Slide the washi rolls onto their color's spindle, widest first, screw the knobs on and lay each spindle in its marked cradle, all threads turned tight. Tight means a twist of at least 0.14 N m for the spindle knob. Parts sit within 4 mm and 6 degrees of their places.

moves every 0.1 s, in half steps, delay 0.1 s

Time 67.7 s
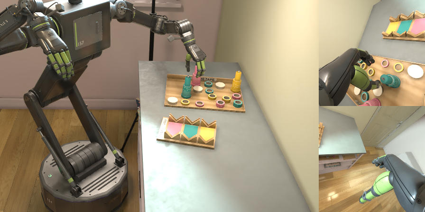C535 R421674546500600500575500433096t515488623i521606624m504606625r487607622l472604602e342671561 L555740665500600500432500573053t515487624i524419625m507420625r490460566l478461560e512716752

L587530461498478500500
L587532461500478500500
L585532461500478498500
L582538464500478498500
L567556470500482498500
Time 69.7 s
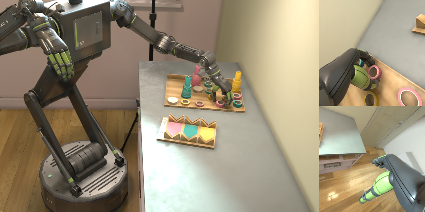C535 R421674546500600501575501433096t515488623i521606624m504606625r487607622l472604602e342671561 L588772650500600500415500552045t515483624i524423625m507423625r490460566l478461560e517729720

Li500505500m500505500
L500498502t500497500i500504500m500504500r500500501
Lt500499500i499500500m499500500
Lt500494499i500502500m500502499r500500499l500500499
Lt500490498i500504499m500505498r500500497l500500497
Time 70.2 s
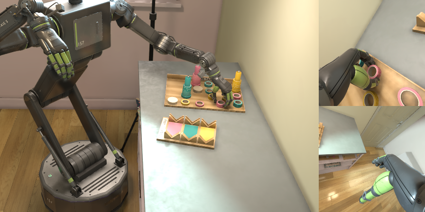C535 R421674546500600501575501433096t515488623i521606624m504606625r487607622l472604602e342671561 L588773650500600500415500552038t515480624i523427625m506426625r490460566l479461559e517729720

Lt500488498i500505499m500506498
Lt501488498i499506499m500507499r500500497
L498494500t500493499i499503500m500505500r500500497l501499497
L499478502m500505499
L497456507500498498500r500500497
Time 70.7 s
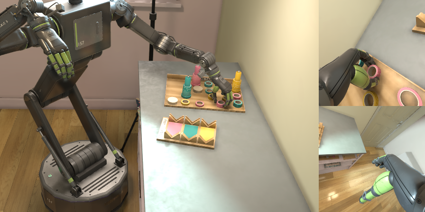C535 R421674546500600501575501433096t515488623i521606624m504606625r487607622l472604602e342671561 L588771650500600500415500553035t515478624i523428625m506427625r490460561l479460555e517728720

L492434518500494500500r500500497l500500498
L483422533500490500500
L475428551500486500500t501492499i500504499r500499497l500500498
L468442567500482502500t501490498m500505499l500499498
L464454576499478502500t501489498i500505499m500506499
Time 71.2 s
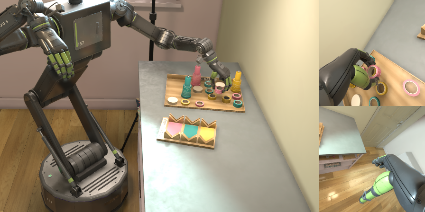C535 R421674546500600501575501433096t515488623i521606624m504606625r487607622l472604602e341671561 L584755659501600500411501545035t515478624i524429625m506428625r490460558l479460552e518725727

L461464581498476500500r500499499l500499499
L460468583500476500500t501487498i499506499m500507498r499498499l500499499
L460468583500476502500
L460468583500476502500
L460468585500476502500
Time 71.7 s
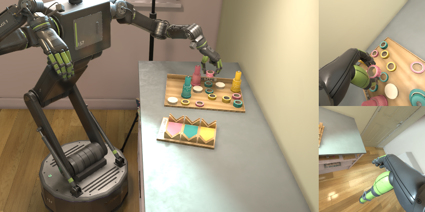C535 R421674546500600501575501433096t515488623i521606624m504606625r487607622l472604602e342671561 L573744683501600499402501521034t516478624i524429625m506428625r490458556l478458551e511719751

L461468581500476502500
L464470576500478502500
L471476560500482502500
L479484544500486502500
L491492523
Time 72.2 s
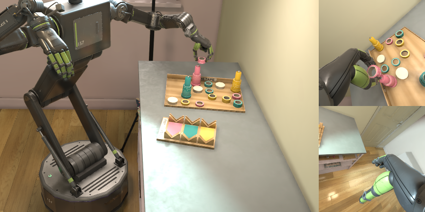C535 R421674546500600501575501433096t515488623i521606624m504606625r487607622l472604602e342671561 L566738700501600499400501504034t516478624i524429625m506428625r490458556l478458551e504715762

Lt501490498i499505499r500499500
Lt500492498i499504499m500505498
Lm500505499
L496502499t500491498
L488512491i500503500
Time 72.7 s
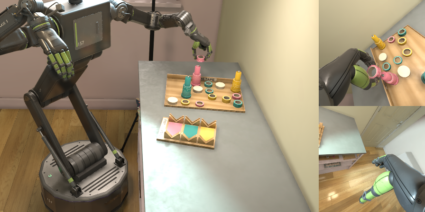C535 R421674546500600500575501433096t515488623i521606624m504606625r487607622l472604602e342671561 L565737701500600500400500502035t515478624i523429625m506428625r490457556l478458551e502716763

L481522482
L486528485e496506501
L494530493
L500526500
L500526500
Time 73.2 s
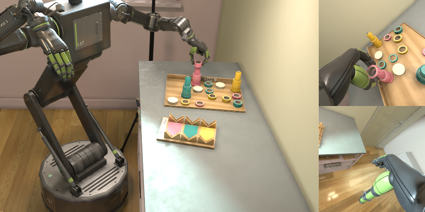C535 R421674546500600501575501433096t515488623i521606624m504606625r487607622l472604602e342671561 L562744699500600500400500502035t515478624i524429625m506428625r490457556l478458551e501717763

L500536500
L500546500
L498542500
L500530500t500494499i499503499m500504499
L500516500t500498500i500501500m500501500
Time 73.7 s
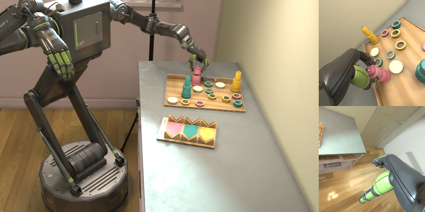C535 R421674546500600500575501433096t515488623i521606624m504606625r487607622l472604602e342671561 L562755699500600500400500502035t515478624i524429625m506428625r490457556l478458551e497722763

Lt500501500i500499500m500499500
Lt500503500i500496500m500496500
Lt500505500i500493500m500494500
Lt500508500i500491500m500492500r500500503l500501501
Lt500506500i500494500m500495500r500502506l501502505
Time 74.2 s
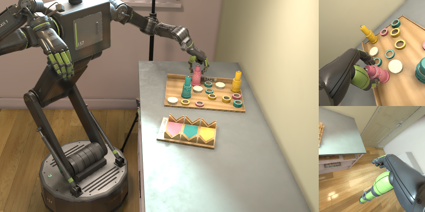C535 R421674546500600500575501433096t515488623i521606624m504606625r487607622l472604602e342671561 L562756698500600500400500502045t515483624i524424625m506423626r490457556l478458551e497723763

Lt500503500r500504505l500502504
Lr500502505l501501506
Lr500499503
Lr500499503l501500504
Lr500500502
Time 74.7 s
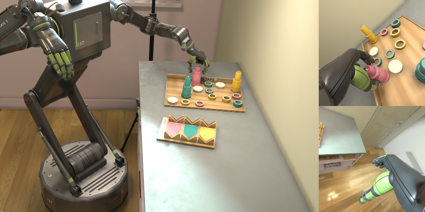C535 R421674546500600500575501433096t515488623i521606624m504606625r487607622l472604602e342671561 L562756698500600500400500502053t515487624i524419625m506419626r490459565l479461559e497723763

hold
Lr500501501
hold
L500494502
L500476500
L504456493500496500500
L521442475500486500500
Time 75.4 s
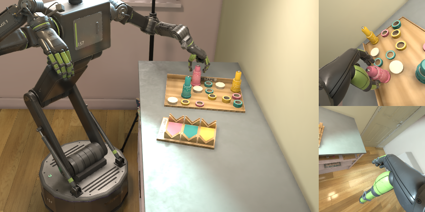C535 R421674546500600500575501433096t515488623i521606624m504606625r487607622l472604602e342671561 L563751698500600500400500501053t515487624i524419625m506419626r490460566l479461559e499721762

L539446458500476500500
L557478446500468500500
L563514436500464500500
L566532429498464500500
L566536429498464499500
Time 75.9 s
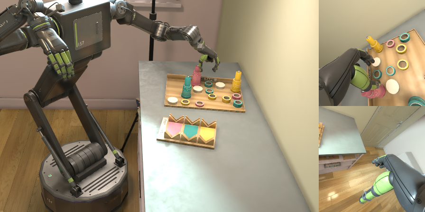C535 R421674546500600500575501433096t515488623i521606624m504606625r487607622l472604602e342671561 L575748685500600500403500476053t515487624i524419625m506419626r490460566l479461559e513723744

L564538430500462498500
L564540432500462498500
L563540434500464498500
L557540437500468498500
L539540456500478498500
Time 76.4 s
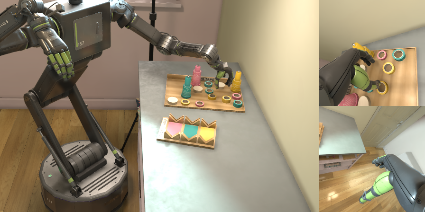C535 R421674546500600500575501433096t515488623i521606624m504606625r487607622l472604602e342671561 L594760664499600501418500443053t515487624i524419625m506419626r490460566l479461559e521723704

L522540478500486498500
L507526494
hold
L499502502
hold
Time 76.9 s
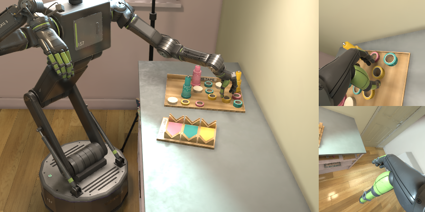C535 R421674546500600500575500433096t515488623i521606624m504606625r487607622l472604602e342671561 L597765661500600501422501438053t515487624i524419625m506419626r490460566l479461559e521722697

L500502502
L500510502
L501520504
L501528504
L500526502t500494500i500506500m500506500
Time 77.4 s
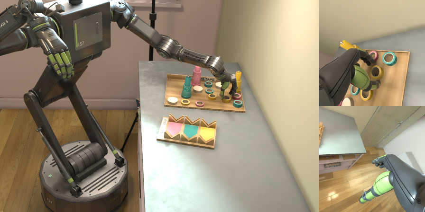C535 R421674546500600501575501433096t515488623i521606624m504606625r487607622l472604602e342671561 L597770661500600501422501438053t515487624i524419625m506419626r490460566l479461559e520723697

L500520502t500498500i500501500m500502499
L500512502t500493500i500503500m500504499r500500499l500500499
L501506504t500496500i500505500m500505500r500500501l500501500
L503500503t500496500m500504500r500500501
Lt500496500i500505500m500505500r500500501l500500501
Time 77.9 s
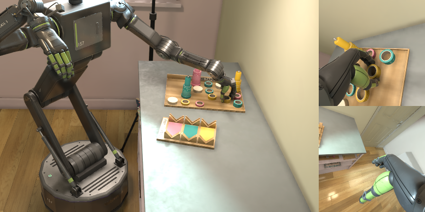C535 R421674546500600501575501433096t515488623i521606624m504606625r487607622l472604602e342671561 L598773661500600501422501438040t515481624i524425626m506425625r490460566l479461559e520724696

L501496504i500504500m500504500
Li500502500m500502500r500500499
Lt500492498i499503499m500503499r500500497l501500498
Lt501487497i499505499m500505498
Lr500500497l501500497
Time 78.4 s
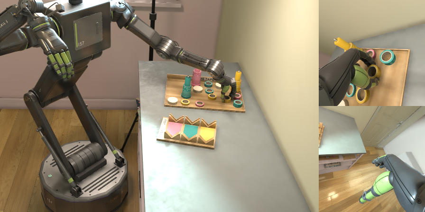C535 R421674546500600501575501433096t515488623i521606624m504606625r487607622l472604602e342671561 L598773661500600501422501438035t515478624i523429625m506427625r490460564l479461558e520723696

L499494502t500492499m500506499r500500497l501500497
L499476502r500500497
L501452504r500500497l500500498
L505424513498504500500r500500497l500500498
L512406526498508500500e522472532
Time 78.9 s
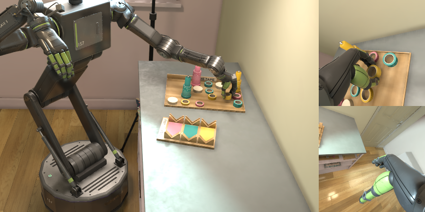C535 R421675546500600501575501433096t515488623i521606624m504606625r487607622l472604602e342671561 L599763662500600500421500439035t515479624i523430625m507428625r490460560l479461555e521722699

L520406543500512500500i500503499r500499497l500499498e524466542
L530412557500518500500
L539428569500522500500
L544440576500526500500r500499499l500499499
L546444582500528500500
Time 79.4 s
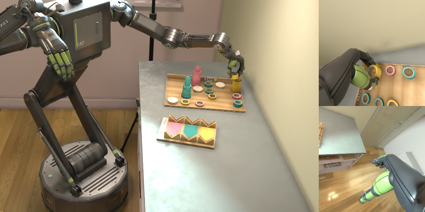C535 R421674546500600501575501433096t515488623i521606624m504606625r487607622l472604602e341671561 L606744676500600500413500451035t515479624i524430625m507428625r490460557l479460552e526715709

L543450578500526500500t500490498r500499499l500499499
L533474562500520498500
L522500540500512498500t501489498i500504500m499506498r499499499l500499499
L508508519t501488498r499498499
Li499505499
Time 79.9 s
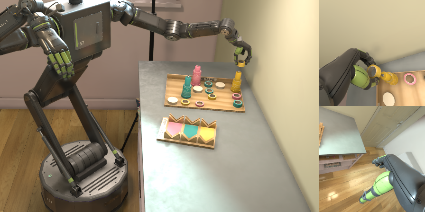C535 R421674546500600500575501433096t515488623i521606624m504606625r487607622l472604602e342671561 L616737691500600500405500468034t515478624i524430625m506428625r490458556l478458551e528709720

hold
L498496500
L498498500t500492498i500503499m500505498
L494508491
L490518482
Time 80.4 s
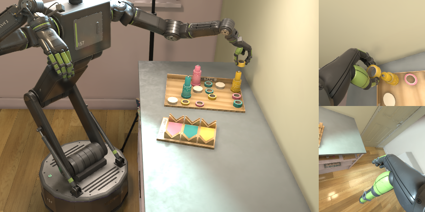C535 R421674546500600501575501433096t515488623i521606624m504606625r487607622l472604602e342671561 L616737691501600500405501467034t515478624i524430625m506428625r490457556l478458551e528709720

L489526480500502500500
L493528487
L497524495
L498518500
L499518502
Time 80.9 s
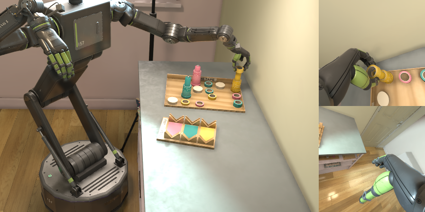C535 R421674546500600501575501433096t515488623i521606624m504606625r487607622l472604602e342671561 L614745687500600500405500468035t515479624i524430625m506428625r490457556l478458551e526713719

L499524502
L498536500
L498542500
L498536500
L498524500t500493499i499502500m500503499
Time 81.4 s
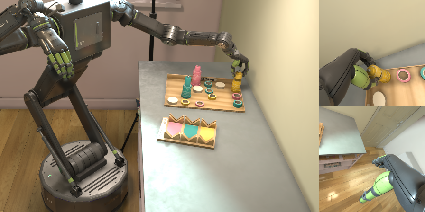C535 R421674546500600501575501433096t515488623i521606624m504606625r487607622l472604602e342671561 L614754688500600500405500468035t515479624i524430625m506428625r490457556l478458551e525716719

L500510500t500498500i500501500m500501500
Lt500501500i500499500m500499500
Lt500503500i500497500m500497500
Lt500505500i500495500m500495500
Lt500507500i500492500m500493500r500502504l501502503
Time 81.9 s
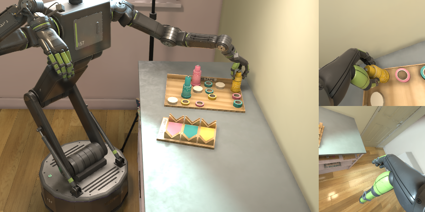C535 R421674546500600501575501433096t515488623i521606624m504606625r487607622l472604602e342671561 L614756687500600500405500468039t515481624i524427625m506426625r490457556l478458551e525717719

Lr500501504l500501503
Lt500503500r500502507l501502505
Li500498500r500500504l500501503
Lr500500504l500500502
Lm501500500r500500502l500500502
